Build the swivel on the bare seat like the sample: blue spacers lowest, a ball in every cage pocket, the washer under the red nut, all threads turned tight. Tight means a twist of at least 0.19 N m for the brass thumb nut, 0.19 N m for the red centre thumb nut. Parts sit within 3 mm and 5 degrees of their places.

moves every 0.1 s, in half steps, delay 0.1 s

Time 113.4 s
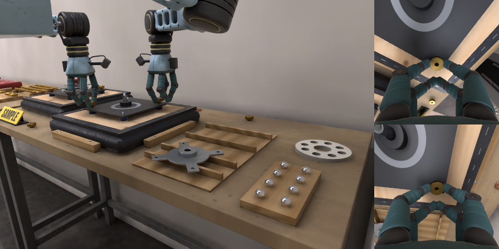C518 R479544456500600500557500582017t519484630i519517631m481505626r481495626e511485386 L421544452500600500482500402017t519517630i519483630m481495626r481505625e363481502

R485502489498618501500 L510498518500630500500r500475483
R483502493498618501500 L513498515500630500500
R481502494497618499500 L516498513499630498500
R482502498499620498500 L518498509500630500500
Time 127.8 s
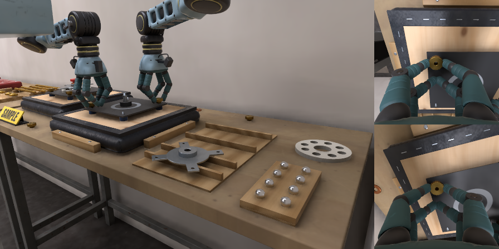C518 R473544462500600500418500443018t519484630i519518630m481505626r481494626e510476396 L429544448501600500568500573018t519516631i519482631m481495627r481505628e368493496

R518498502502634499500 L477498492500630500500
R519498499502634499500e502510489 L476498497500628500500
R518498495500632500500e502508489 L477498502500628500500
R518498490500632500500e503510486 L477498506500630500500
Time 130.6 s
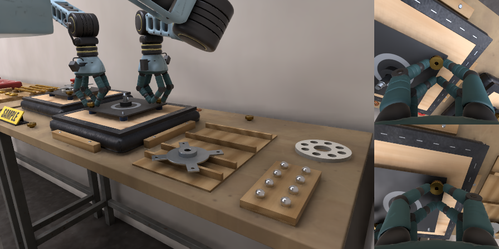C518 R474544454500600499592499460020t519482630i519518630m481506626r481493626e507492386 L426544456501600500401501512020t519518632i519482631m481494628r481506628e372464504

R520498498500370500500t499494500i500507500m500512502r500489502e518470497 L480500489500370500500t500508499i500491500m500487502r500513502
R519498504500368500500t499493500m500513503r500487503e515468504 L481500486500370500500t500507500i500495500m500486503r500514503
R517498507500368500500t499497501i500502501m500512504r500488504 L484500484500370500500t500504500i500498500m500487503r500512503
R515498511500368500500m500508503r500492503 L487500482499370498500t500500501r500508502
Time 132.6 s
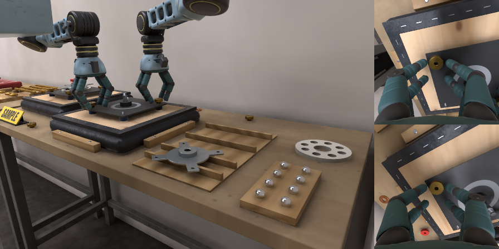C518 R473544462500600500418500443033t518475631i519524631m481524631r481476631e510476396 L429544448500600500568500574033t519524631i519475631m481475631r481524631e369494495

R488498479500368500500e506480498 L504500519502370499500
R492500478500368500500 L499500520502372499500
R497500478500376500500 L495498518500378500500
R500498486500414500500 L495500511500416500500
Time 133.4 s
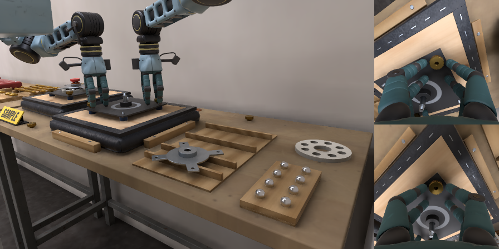C518 R471544457500600501525500403033t518475631i519524631m481524631r481476631e512472394 L430544454500600500456500590033t519524631i519475631m481475631r481524631e364502490

R497500502499516498500t500511500i500487499m500488500r500511500 L499498496499516498500t500488500i500512500m500512500r500488500
R496500505499536498500r500512500 L500500493499536498500
R498500511499572498500t500512500i500488500m500488500r500512500 L499500488500570500500t500489500i500513500m500512500r500488500
R501500516500604500500t500502498i500494497m500497498r500503498 L499500481500602500500t500497498i500506497m500504498r500495497
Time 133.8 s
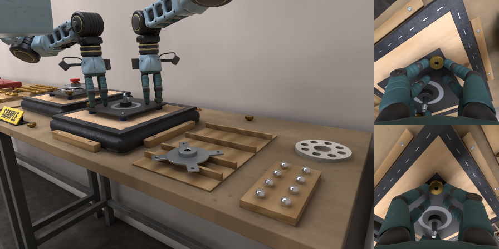C518 R471544458501600500516500401022t518481631i519519632m481517631r481482631e511472395 L430544453501600500465500594022t519519632i519480632m481482631r481518631e364501490

R504500517500624500500t500509495i500482491m500489493r500511493e492510510 L497500478502622499500t500490495i500519491m500512493r500487493
R507500517500630500500t500516491i500472484m500480487r500520487e492510510 L495500479502628499500t500484491i500528484m500521487r500479487
R511500516502632499500t500518492i500471484m500479488r500521488e495510506 L491498480500628500500t499483491i500528485m500520488r500480488
R515498514502632499500t500520492i500470485m500483492r500516492 L487498482500628500500t499479491i500530484m500518490r500483490
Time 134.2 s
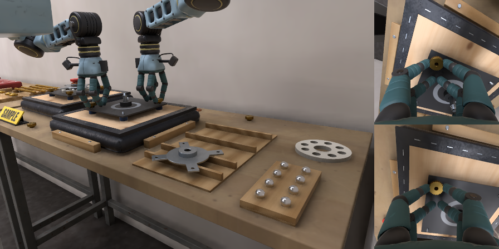C518 R471544461500600499448499415019t518482630i519517631m481506626r481494626e510474397 L429544450501600500533499594019t519517631i519482631m481494627r481506627e367497493

R517498510502632499500 L484498484500630500500t499480492m500517491
R519498506502632499500 L482498488500630500500t500480492i500530485
R520498501502632499500m500485491r500516491 L480498492501630502500
R519498496502632499500e502510489 L478498496501628502500
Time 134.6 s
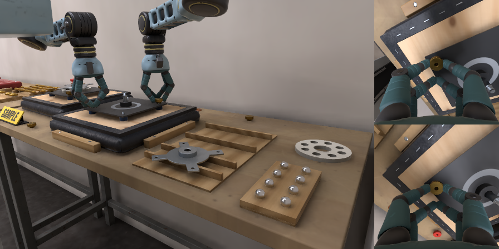C518 R475544463500600499402500482018t518483630i519517631m481505627r481494627e509477396 L427544447501600500592499540018t518517630i519483631m481495626r481505626e368491497

R519498492502632499500e504508485 L478498500502628499500
R516498489500632500500e504508485 L477498506500630500500
R514498485500632500500 L480498509500630500500
R512498482500632500500 L482498513500630500500
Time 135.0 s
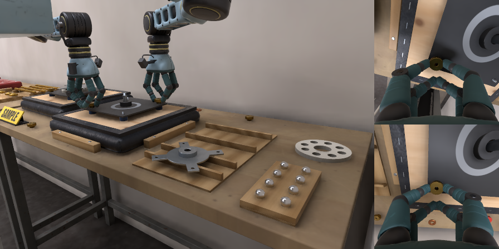C518 R478544462500600500421500561018t518483630i519517631m481505627r481494627e510479393 L423544447501600500592499460018t519517630i519483631m481495626r481505626e368484500

R508498480499632498500 L484498516502628499500
R504498478499632498500 L488498518502628499500
R500500478500632500500 L492498520503630501500e499456513
R495498479502632499500e500514483 L498498521501630502500
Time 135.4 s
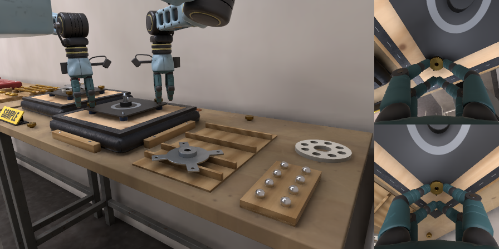C518 R480544459500600499492501600018t518483630i519517631m481505627r481494627e511482389 L421544450501600500534499406018t519517630i519483631m481495626r481505626e366478503

R491498480500632500500e498514487 L502498520501630502500
R487498482500632500500e496516488 L505498521500628500500
R484500484500632500500e493520490 L510498518502628499500
R481500486500632500500e491522494 L513498515502628499500
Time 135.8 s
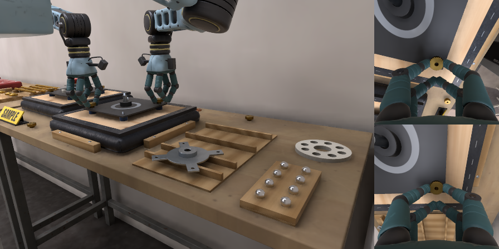C518 R479544455500600500569500573018t518483630i519517631m481505627r481494627e510485386 L421544454500600500454500411018t519517630i519483631m481495626r481505626e367470504

R480500492500632500500 L515498511502630499500
R478498496500632500500 L518498509500630500500
R478500500500632500500 L519498504500630500500
R480500502500624500500 L520498501500622500500
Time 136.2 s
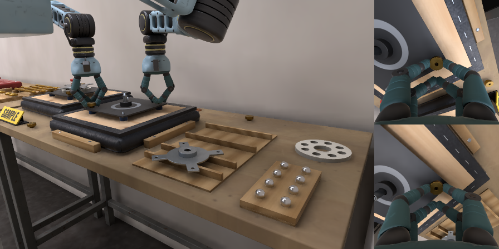C518 R475544454500600500600500498018t518482630i519517631m481505627r481494627e508490385 L424544456500600500404500473018t519517630i519483631m481495626r481505626e370465505

R485500503500586500500 L514498500502584499500
hold
R497498499499512498500
L500498500500502500500
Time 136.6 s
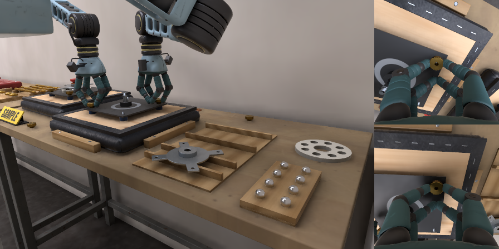C518 R473544455500600500582500443018t518483630i519517631m481505627r481494627e506494386 L426544456500600500404500529018t519517630i519483631m481495626r481505626e373462504

hold
hold
R499498496503484501500t500514494i500476489m500488493r500512493e508490497 L498498501500482500500t500485494i500524489m500513493r500487493
R504498495503464501500t500505498i500492497m500496498r500504498 L495498503500464500500t500495498i500508497m500504498r500496498
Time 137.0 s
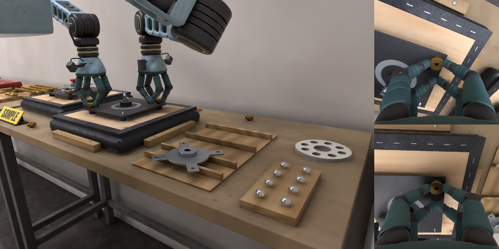C518 R473544455501600499582499443018t518482630i519517631m481505627r481494627e505494386 L426544456500600500405500531018t519517630i519483631m481495626r481505626e373462504

R510498493501426502500t500499500i500501500m500501500r500499500 L492498503500440500500t500501500i500499500m500499500r500501500
R514498493500394500500t500497500i500503500m500503500r500497500 L487498502500422500500t500503500i500497500m500497500r500503500
R519498496500374500500t500495500i500505500m500505500r500495500 L486498500500410500500t500504500i500495500m500495500r500505500
R520500501500366500500t500493500i500507500m500513502r500488502 L485498496500406500500t500507500i500493500m500488502r500512502
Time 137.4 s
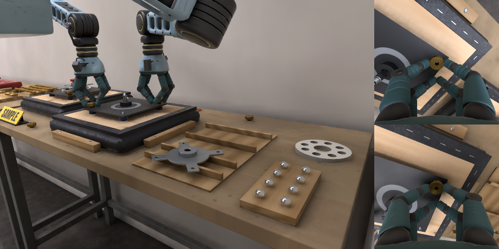C518 R475544454500600500599500489023t518480630i519519631m481507627r481492627e508490385 L425544457500600500400500493024t519520631i519480631m481492627r481508627e370465504

R521498505500364500500t500496501m500514503r500487503e513470505 L485498493500406500500t499507500i500495500m500486503r500513503
R517498507500364500500i500503500m500513503r500488503e511470509 L484498491500408500500t499504500i500498500m500488503r500512503
R515498511502366499500m500508502r500492502e508474512 L485500489500408500500t500500501m500492503r500508503
R511498516502366499500r500495502e505478514 L486500487500408500500m500495502r500505502
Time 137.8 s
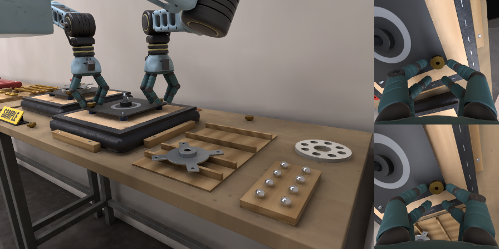C518 R478544455500600500580500560034t518475631i519525631m481519629r481481629e510486385 L423544456500600500417500444035t519527631i519475631m481481629r481519629e368467505

R508498519502364499500m500503501e503480518 L490500485500408500500t500498500r500503501
R504498519500364500500e500482522 L493498486500408500500
R498500518499364498500e497486524 L494500485500408500500
R492498520499364498500e497484527 L496500483500408500500r500501500
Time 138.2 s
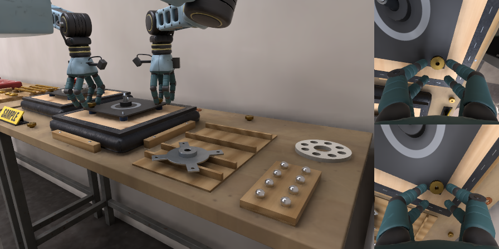C518 R480544458500600501507499600034t518475631i519525631m481524631r481476631e511482388 L421544454500600500462500408033t519525631i519475631m481476631r481524631e367471504

R489498520501366497500e495484525 L499500484502408499500
R486498515502366499500e496484522 L499500484500408500500
R484498511502366499500 L501498484500408500500
R480498509500364500500 L504500485500408500500
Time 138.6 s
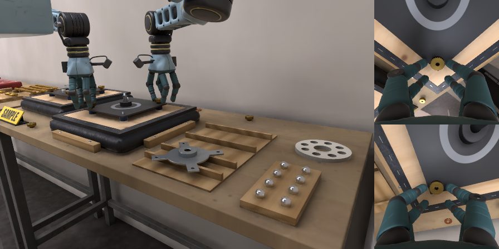C518 R479544462500600501430500571034t518475631i519525631m481524631r481476631e510479392 L421544451500600500519500402033t518524631i519475631m481476631r481524631e367475503

R477498506499364498500 L507500485500408500500
R478500500499364498500 L508500487500408500500
R478498496502364499500 L509498489502408499500
R479498490502364499500e501482509 L510498490502408499500
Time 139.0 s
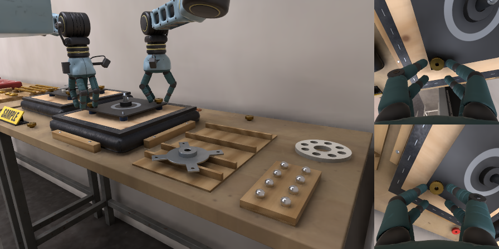C518 R475544463500600500402500482034t518475631i519525631m481524631r481476631e510477396 L422544448500600499575500434033t518524631i519475631m481476631r481524631e368482501

R481498486502366499500 L513500491500408500500
R483500483499366498500 L513500494500408500500
R486500480499366498500 L514500495500410500500
R491498480499372498500 L513500498500414500500e506518491
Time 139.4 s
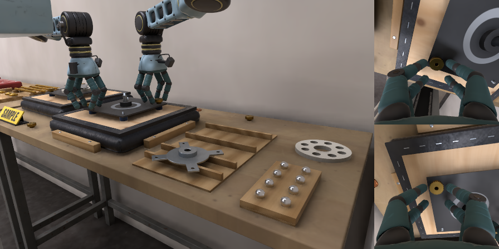C518 R472544461500600501440501420034t518475631i519525631m481524631r481476631e510474396 L424544447500600500598500480033t518524631i519475631m481476631r481525631e369485499

R494498485500412500500 L509500499500440500500
R499498491500458500500
R501500497500488500500
R499500498
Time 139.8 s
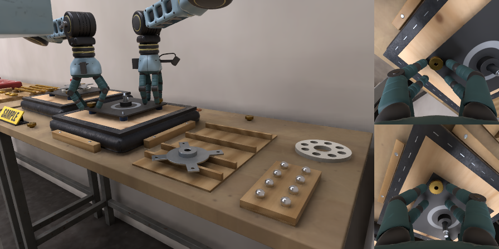C518 R471544459500600501496501400034t518475631i519525631m481524631r481476631e511473395 L426544447500600500598500520033t518524631i519475631m481476631r481525631e369488498

hold
R497498499500504500500t500506500i500494500m500494500r500506500 L497498499502502499500t500494500i500506500m500506500r500494500
R498498501500516500500t500512500i500488500m500488500r500512500 L495498496502516499500t500488500i500512500m500512500r500488500
R499498506500536500500t500512500i500488500r500512500 L491498497500534500500i500512500m500512500
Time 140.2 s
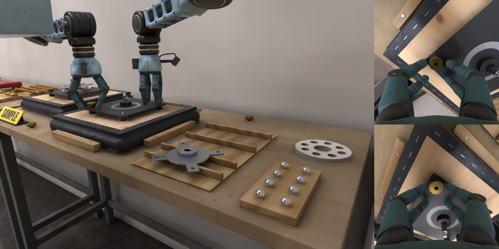C518 R471544459500600500496500400032t518476631i519524631m481524631r481476631e511473395 L426544447500600500598500520031t518524631i519476631m481477631r481524631e369488498

R502500510500572500500t500502499i500497499m500498499r500503499e494504509 L488500496500560500500t500499499i500503499m500503499r500498499
R505500514500606500500t500507496i500489495m500492496r500509495e494506509 L484500499500580500500t500493496i500514494m500510495r500491495
R509500516500626500500t500514493i500478489m500482491r500518490e493512507 L484500501500592500500t500485492i500525488m500519489r500481490
R512500514500634500500t500519491i500472485m500476487r500524486e495512503 L483500504500598500500t500481491i500529485m500524486r500476487
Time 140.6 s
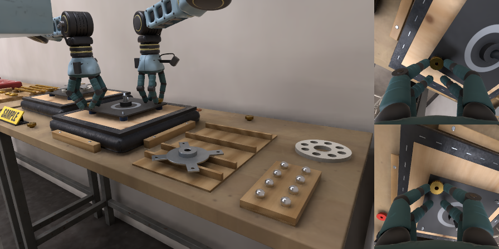C518 R471544460500600500457500410020t518482631i519518631m481515630r481486630e510474396 L424544447500600500599500487022t519519631i519481632m481486630r481515630e369485499

R515498511500636500500t500518492i500473486m500482490r500518490 L485498506500598500500m500517490r500483491
R517498507500636500500t500520492i500471486m500483491r500516492 L486498507500598500500t500480492i500529485m500516492r500484492
R518498502500636500500r500516492 L487498509500598500500
R520498498500636500500i500471485m500484491 L488498511500598500500
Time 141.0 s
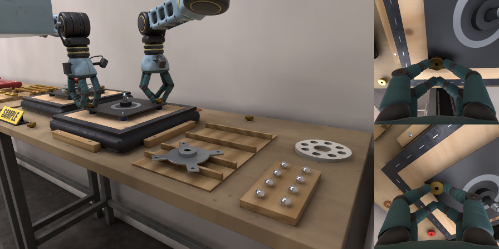C518 R474544463500600500404500472018t518483630i519517630m481506626r481495626e510476396 L422544448500600500574500432019t519518630i519483631m481495626r481506626e368480502

R518498495502636499500r500516491 L490498514500598500500
R518498490502636499500e504508485 L493498515500598500500
R514498485500636500500 L496498515500598500500
R512498482500636500500 L499498516502598499500
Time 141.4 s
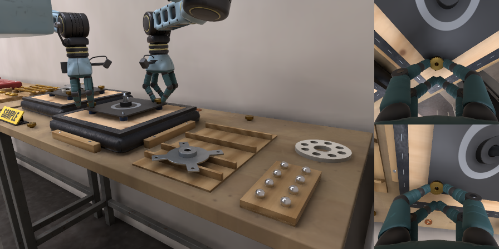C518 R478544462500600500416500555018t518483630i519517631m481506627r481495627e510479393 L421544451500600500520500402019t519517630i519483631m481495627r481506627e367475503

R508498480500636500500 L500498514502598499500
R504498478500636500500 L503498515500598500500
R500498478500636500500 L505498514500598500500
R495498479500634500500e500514483 L506498513500598500500
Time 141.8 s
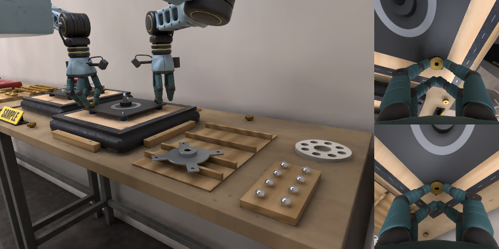C518 R480544459500600500487500599018t518484630i519517631m481506627r481495627e511482389 L421544453500600500459500409018t519517630i519483631m481495627r481506627e367471504

R491498480500636500500e500514486 L510498510502598499500
R486500480500636500500e498516487 L511498509500598500500
R483498485500636500500 L512498506500600500500
R481500486500636500500 L513498505500600500500
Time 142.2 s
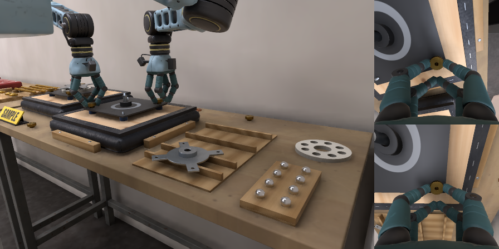C518 R479544455500600500567500575018t518483630i519517631m481506627r481495627e511485386 L423544456500600500414500450018t519517630i519483631m481495627r481506627e369467505

R478498493500636500500 L514498503502598499500
R478498496500636500500 L514498500502598499500
R477500502500636500500e485524506 L515498497500598500500e524476496
R478500503502628499500 L514498495500592500500i501530484m500516490
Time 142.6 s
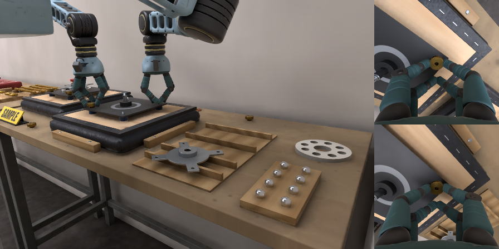C518 R475544454500600499600500498018t518483631i519517631m481506627r481495627e508490385 L425544456501600501401500510018t519517630i519483631m481495627r481506627e372463504

R485500503502588499500 L508498494500564500500
L503498498i501530484
R497498499500512500500 Li501530485r500484491
Lt499483494i501527487m500513493r500487493
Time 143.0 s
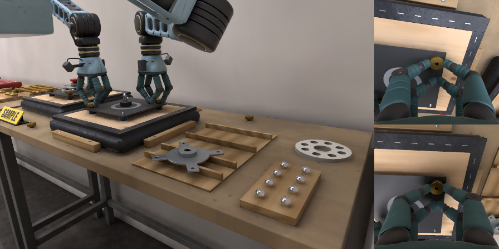C518 R473544455500600500582500443018t518483630i519517631m481506627r481495627e506493386 L427544456501600500414500551018t519517630i519483631m481495627r481506627e375461504

Lt499481493i501530485m500516491r500484491
R498498497500498500500t501515494i499477489m500487493r500512493 L497498499500498500500t499486494i501523489m500512493r500488493
R501498494500484500500t500505498i500492497m500496498r500504498 L496498501501484502500t500495498i500508497m500504498r500496498
R504498495501464502500t500499500i500501500m500501500r500499500 L492498503501464502500t501501500i500499500m500499500r500501500
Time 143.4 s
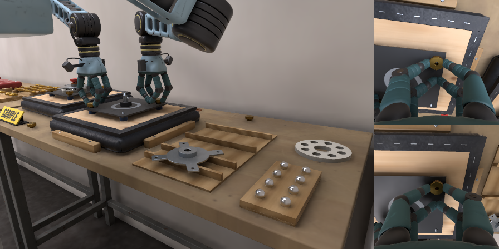C518 R473544455500600500581500442018t518483630i519517631m481506627r481495627e506493386 L427544456501600500414500551018t519517630i519482631m481495627r481506627e375461504

R510498493500426500500t499497500i500503500m500503500r500497500 L488498504500426500500t501503500i500497500m500497500r500503500
R517498493500392500500t500495500i500505500m500505500r500495500 L482498503500392500500t500505500i500496500m500495500r500505500
R521498495500370500500t500493500i500508500m500512502r500487502e518470495 L478498500500370500500t500507500i500495500m500487502r500512502
R522500500500362500500t500493500i500506500m500513503r500486503e518468497 L477500494500362500500t499507500i500496500m500486503r500513503
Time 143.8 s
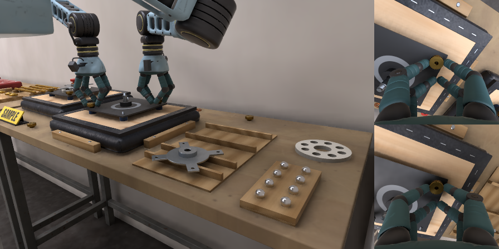C518 R474544454500600500598500479025t518480631i519520631m481509627r481492627e508491385 L426544456500600501401500513025t519520630i519479631m481492627r481509627e373462504

R521498505500360500500t500497500i500502500m500512503r500487503e513470505 L479500490500360500500t500502501i500498500m500487503r500512503
R517498510500360500500m500508502r500492502e510474508 L480500485500360500500
R515498514500360500500t500502500e506476513 L483500483502360499500m500495502
R513498518500358500500r500497501e504478517 L486500480502360499500t500499500m500497501r500503501
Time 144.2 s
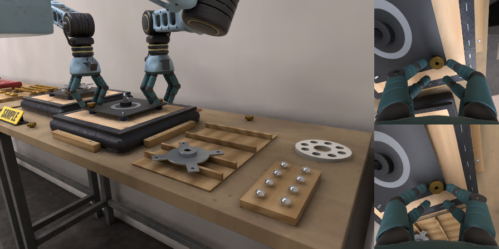C518 R478544455500600500579500562035t518474631i519525631m481522630r481478630e510486386 L422544455499600500426500432034t519525631i519475631m481479630r481522630e369467505

R506500520500358500500e503480518 L492500478502360499500
R502498520500360500500 L497500478499360498500
R496498519500360500500 L501500477499360498500
R492498520500360500500 L504500478500362500500
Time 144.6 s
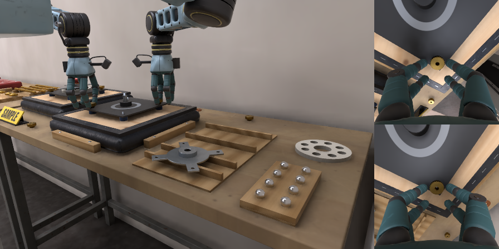C518 R480544458500600500501500600033t518476631i519525631m481524631r481476631e511482389 L421544452500600500506500400033t519524631i519475631m481476631r481524631e367473504

R486498519501360502500 L510498479502362499500
R484498516500360500500e495482525 L515498483502360499500
R481498511502360499500e496482522 L518500487502360499500
R478500508502360499500e496484519 L520500491500360500500
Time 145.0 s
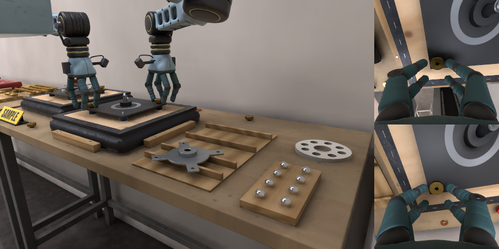C518 R478544462500600500423500564033t518476631i519525631m481524631r481476631e510479393 L422544448500600500581500441033t519524631i519475631m481476631r481524631e369481501

R477500502500360500500e497486517 L519500496500360500500
R477498499500360500500 L520500501500360500500
R477498492500360500500 L518500505502362499500
R480498489500368500500 L517500507502370499500
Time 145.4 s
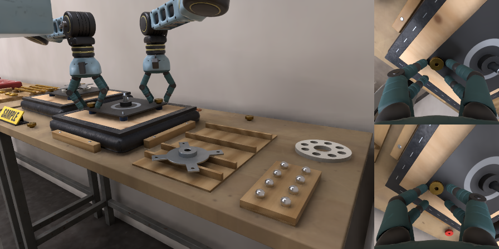C518 R474544463500600500402500481033t518476631i519525631m481524631r481476631e510476396 L426544448499600500597501526033t519524631i519475631m481476631r481524631e369488498

R486498490500408500500 L511500505502410499500
L504500502500456500500
hold
R499500498500498500500
